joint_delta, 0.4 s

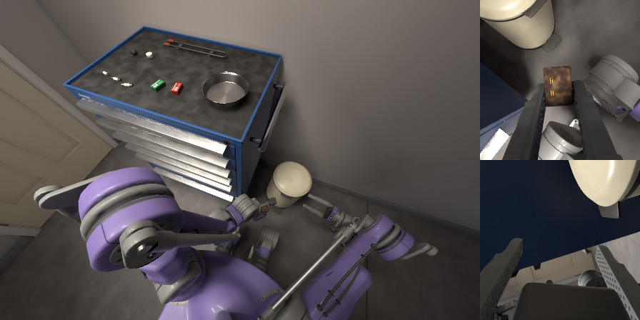R joints 33 74 158 83 108 5, 387 -245 457, 22 96 -17, -37 -8 -93, 80. L joints -30 5 156 2 56 160, 224 -22 578, 27 -30 -91, -73 -68 0, 28. Torso joints 86. Camera 48 23 1339, 44 17 -88, 36 -93 0

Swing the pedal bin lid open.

R503476500502502493500 L489459466489493512484 T463
